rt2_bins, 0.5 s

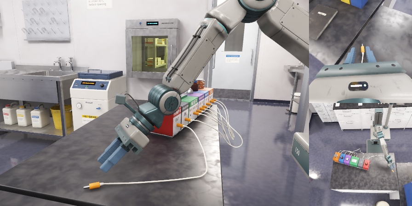R 699 210 921, 59 43 -68, 59 -81 0, 32. Base. Camera 450 669 1203, 24 -94 -24, -97 -25 1

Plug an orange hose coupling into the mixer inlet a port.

0 134 129 113 128 127 128 180 128 128 128
